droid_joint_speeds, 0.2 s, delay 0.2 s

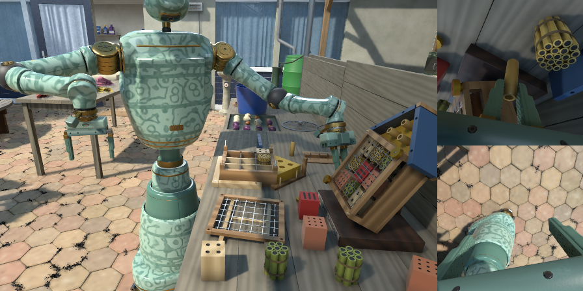R joints 62 75 -68 128 110 -105 97, 346 -330 164, 0 0 -100, -20 -98 0, 110. L joints 46 40 -21 62 74 -84 12, 612 460 104, 45 -6 -89, 14 99 0, 19. Torso joints 383. Base. Camera 1301 -296 514, -87 37 -34, 39 92 1

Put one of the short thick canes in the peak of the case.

[0.00, 0.00, 0.00, 0.01, 0.00, -0.01, 0.01, 0.00, -0.04, 0.24, 0.10, 0.42, 0.56, -0.44, -0.14, 0.91, 0.000, 0.000, 0.000, 0.00]
